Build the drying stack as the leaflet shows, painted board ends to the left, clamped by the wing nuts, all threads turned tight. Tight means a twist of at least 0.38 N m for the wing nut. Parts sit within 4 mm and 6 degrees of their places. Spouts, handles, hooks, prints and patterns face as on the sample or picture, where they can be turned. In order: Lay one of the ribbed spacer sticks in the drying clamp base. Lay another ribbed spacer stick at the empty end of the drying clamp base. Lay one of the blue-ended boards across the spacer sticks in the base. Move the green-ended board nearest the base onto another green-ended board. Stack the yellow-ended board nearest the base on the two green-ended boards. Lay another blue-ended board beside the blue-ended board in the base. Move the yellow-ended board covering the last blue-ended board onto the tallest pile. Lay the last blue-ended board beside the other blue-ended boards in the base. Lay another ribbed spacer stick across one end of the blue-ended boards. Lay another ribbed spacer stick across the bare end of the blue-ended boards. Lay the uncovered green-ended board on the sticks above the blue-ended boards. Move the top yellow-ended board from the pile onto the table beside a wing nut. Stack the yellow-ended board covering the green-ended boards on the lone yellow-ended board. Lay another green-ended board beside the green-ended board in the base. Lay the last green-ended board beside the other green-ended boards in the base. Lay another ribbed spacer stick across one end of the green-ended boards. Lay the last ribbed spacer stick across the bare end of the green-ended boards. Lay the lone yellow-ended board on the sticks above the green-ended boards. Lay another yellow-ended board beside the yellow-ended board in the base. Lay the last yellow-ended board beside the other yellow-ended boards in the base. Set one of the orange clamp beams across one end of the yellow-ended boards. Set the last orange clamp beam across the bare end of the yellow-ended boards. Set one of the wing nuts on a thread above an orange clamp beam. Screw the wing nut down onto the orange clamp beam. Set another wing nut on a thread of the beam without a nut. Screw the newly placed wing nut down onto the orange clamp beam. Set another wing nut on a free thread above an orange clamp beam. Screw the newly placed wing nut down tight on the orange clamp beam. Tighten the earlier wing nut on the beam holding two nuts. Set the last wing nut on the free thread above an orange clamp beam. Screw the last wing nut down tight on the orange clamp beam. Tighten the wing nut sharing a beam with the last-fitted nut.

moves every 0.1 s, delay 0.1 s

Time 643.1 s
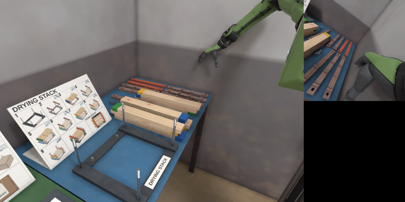C529 R596595543500600500418500557096t515488623i521606624m504606625r487607622e649497490

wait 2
Ri501500500r500489501
Ri502500500m501500500r500458494
Ri502500500m502500500r502437467
Rm502500500r503450447
Rr502478457
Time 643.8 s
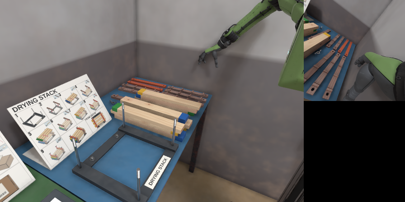C529 R596595543500600500418500557096t515488623i523605624m505606625r488562613e649497490

Rr501496480
Rr500499493
Rt500501500i501498501m500499500r500500495
R499499499t500509501i500488501m500491500
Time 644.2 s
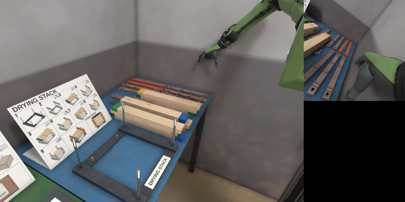C529 R596595543500600500418500557096t515488623i523606624m506606625r490539570e649497490

R498497497499499501500t500511501i500486501m500488500
R494494489497496503500t500514501i500489500m500488500
R489491479495492504500t500512500i500490499m500488500
R486489473494489504500t500513500i500489500m500488500
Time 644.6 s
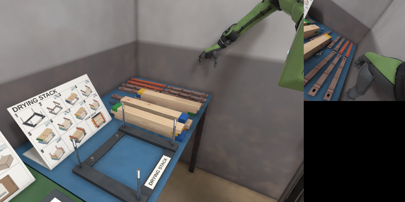C529 R594594541498600498416499554079t515499624i523592626m506595625r490540566e650496489

R486488472494488504500t500512500i500489500m500488500
R489489476495489504500t500506500i500495500m500495500
R493490483496490503500t500504500i500497500m500495500
R496493490498493501500t500499500m500499500
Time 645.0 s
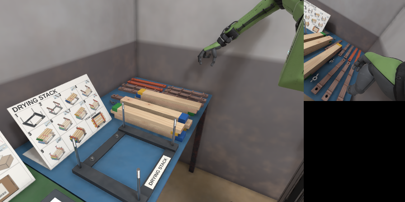C529 R588589530493599489408498540052t515513624i523580625m506581625r490540566e653494489

Rt500508499i500495499m500495499r500500498
Rt500502500i500499500m500498500r501500500
Rt500508499i500496500m500496499r500500499
Rt500498500i500502500m500501500r500500501
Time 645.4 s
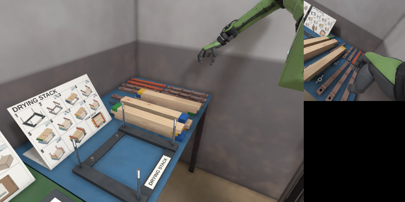C529 R587587527493599487406498534044t515518624i523576625m506578625r490540565e653494488

B502500504
B507500513
B513500526
R497500500 B520501539
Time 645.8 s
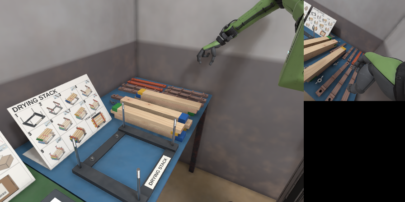C529 R584587527493599487406497533047t515516624i523578625m506578625r490540566e650494489

R496500500 B526501551
B531502560
R497501499 B534502567
B537503572
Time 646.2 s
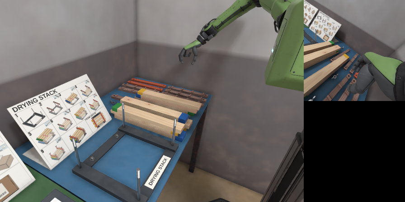C529 R552587525495599486402497519047t515516624i523578625m506578625r490540566e623493497

B539503575
B540503575
B539503573
B536502570
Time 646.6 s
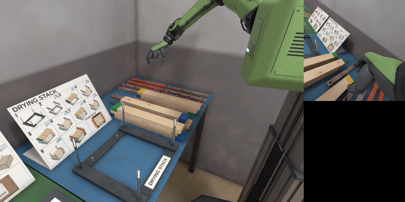C529 R502587512498599486400498497047t515516624i523578625m506578625r490540566e578493501

B532502563
B528502555
B524501546
B518501533
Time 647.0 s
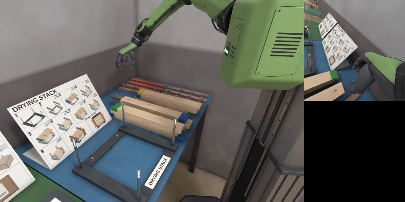C529 R463587492501599486403498477047t515516624i523578625m506578625r490540566e539493496

R502500501 B511501521
B504501510
R503499502 B500501509
B499501515
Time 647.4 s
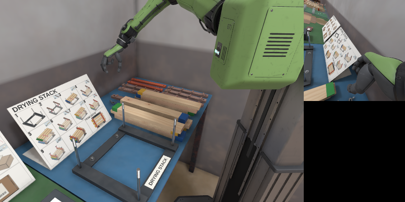C529 R449587483502599486404498471047t515516624i523578625m506578625r490540566e526493492

R500499500 B500501517
hold
hold
hold
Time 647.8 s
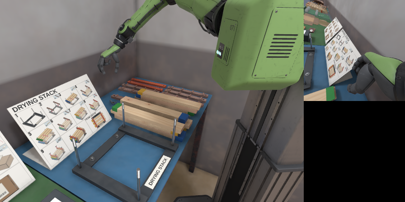C529 R446587478503599485406498467047t515516624i523578625m506578625r490540566e522494490

hold
hold
R500500499500500500500
hold
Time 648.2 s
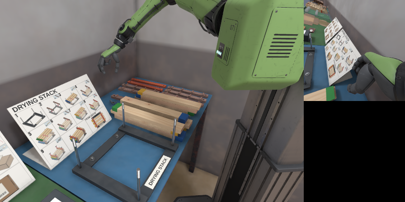C529 R447587479502599485406497467047t515516624i523578625m506578625r490540566e522494490

hold
hold
R502496498499496500500 B500500500
R503492497499492500500
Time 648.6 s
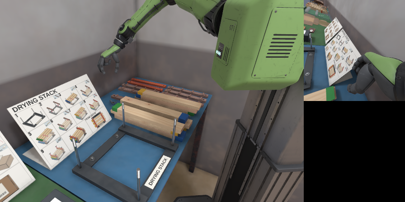C529 R446587479502599485406497467047t515516624i523578625m506578625r490540566e522494490

R503489502499489500500
R503487510500488500500
R504485523502486501500
R505482535504484501500
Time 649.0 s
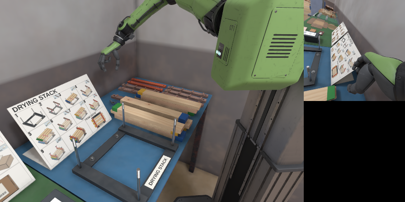C529 R448583480504599485411497454047t515516624i523578625m506578625r490540566e523493490

R508480543505483501500
R511478544505483502500
R516477542504483502500
R520476538503483502500
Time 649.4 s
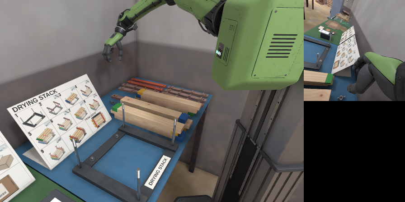C529 R451574497505600492426498433047t515516624i523578625m506578625r490540566e522494490

R524477531502482502500
R526480523500482502500
R523487514499485502500
R518495508499488502500
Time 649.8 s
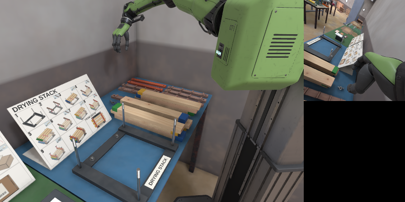C529 R460566510502600496443498418047t515516624i523578625m506578625r490540566e522497491

R511502503499493501500
R506505500500497500500
R502504499
hold
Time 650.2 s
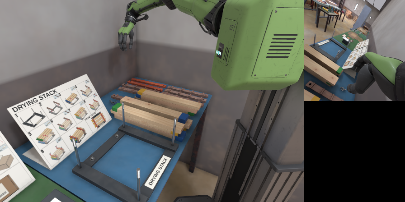C529 R467564513500600494456495410047t515516624i523578625m506578625r490540566e523499492

R500500499500500500500
hold
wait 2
R500501500
R500504500e500504500
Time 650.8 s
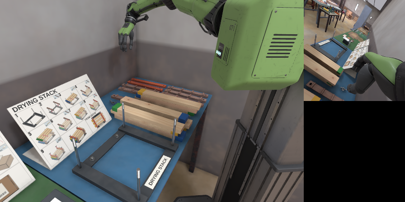C529 R467565513500600494456495410047t515516624i523578625m506578625r490540566e523499492

R500508500e500509500
R500512500e500513500
R500516500e500516500
R500520499e500519500
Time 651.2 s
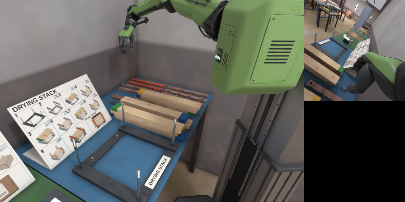C529 R467568513500600495456495410047t515516624i523578625m506578625r490540566e523502492

R500523499e500521500
R500525500e500522500
R500524500e500523500
R500523500e500522500
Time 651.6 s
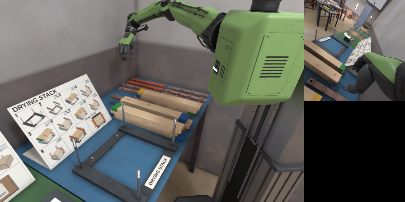C529 R467580513500600495456495410047t515516624i523578625m506578625r490540566e523511492

R499523500e500522500
R499522500e500522500
R500521500e500522500
R500523500e500522500
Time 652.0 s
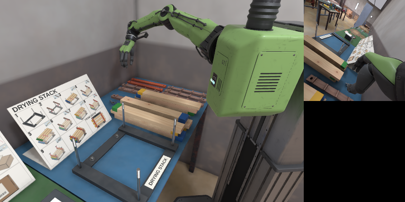C529 R467588513500600495456496410047t515516624i523578625m506578625r490540566e523521492

R500524500e500522500
R500523500e500522500
R500523500e500522500
R499521500e500522500
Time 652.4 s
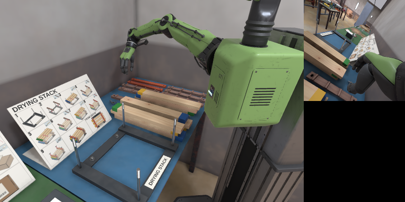C529 R467600513500600495456495410047t515516624i523578625m506578625r490540566e523531492

R499521500e500522500
R500523500e500522500
R500524500e500523500
R500523500e500522500
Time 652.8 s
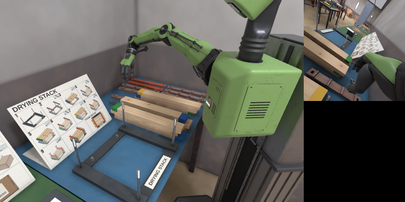C529 R467610513500600495456496410047t515516624i523578625m506578625r490540566e523541492

R500521500e500522500
R500522500e500522500
R499523500e500522500
R499523500e500522500
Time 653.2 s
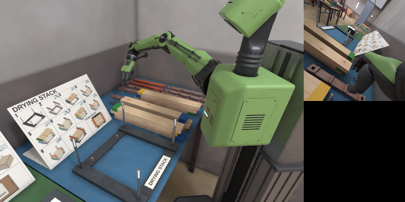C529 R467619513500600495456495410047t515516624i523578625m506578625r490540566e523551492

R500523500e500522500
R500523500e500522500
R500523500e500522500
R500521500e500522500
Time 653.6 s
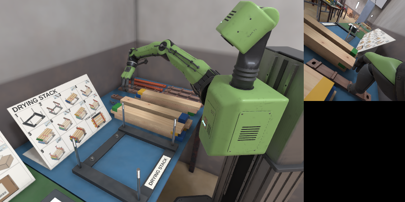C529 R467630513500600495456496410047t515516624i523578625m506578625r490540566e523561492

R500517500e500521500
R499512500e499516499
R499508500e500510500
hold
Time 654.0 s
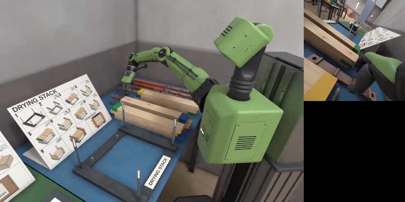C529 R467636513500600495456495410047t515516624i523578625m506578625r490540566e523570492

hold
R500511498501500500500
R500522496502500500500
R500523497503500500500
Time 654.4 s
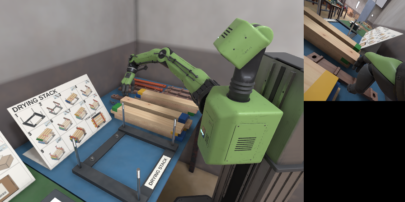C529 R466640513500600496456496410047t515516624i523578625m506578625r490540566e523571492

R500519499503500500500
R500516499503500501500
R500514499502501501500
R500509500
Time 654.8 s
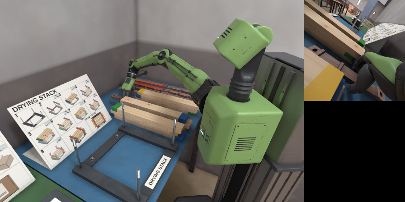C529 R466648512500600500456500410047t515516624i523578625m506578625r490540566e523573492

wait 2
Rt500499501i500500501m500499501
hold
Rm501499501
hold
Ri501500500
Rt499504500i500495500m500495500
Rt499505500i500494500m500494500
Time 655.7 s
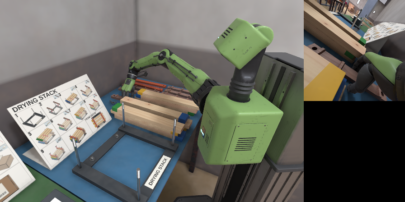C529 R466649512500600500455500411046t516516625i524578626m507578626r490540566e523573492

Ri500494500
Rt500506500i500494500m500494500
Ri500493500m500499500
Rt500506499i500493499
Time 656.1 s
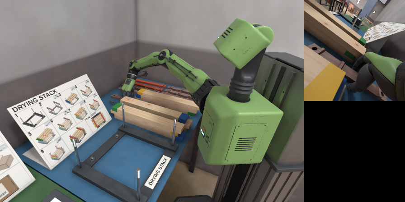C529 R466649512500600500455500411038t515519625i524572626m507572626r490540566e523573492

Rt500507499i500492499
Rt500506499i500497499
Rt500501500m500499500
Rt500509498i499496499m499495498r500500499
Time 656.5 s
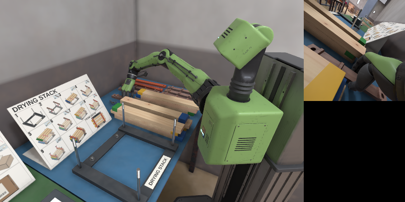C529 R466649512500600500455500411031t515523625i524567625m507572626r490540566e523573492

Rt501516496i498491498m499491497r500500497
Rt502522494i498489497m499490497
Ri498488497r500500497
Ri499488497m500492498r500500497
hold
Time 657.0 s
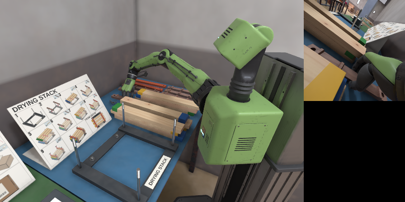C529 R466649512500600500455500411027t515526624i524567625m506567624r490540563e523573492

Rr500500497
Rr500501497
hold
R501498500r500501498e500497500
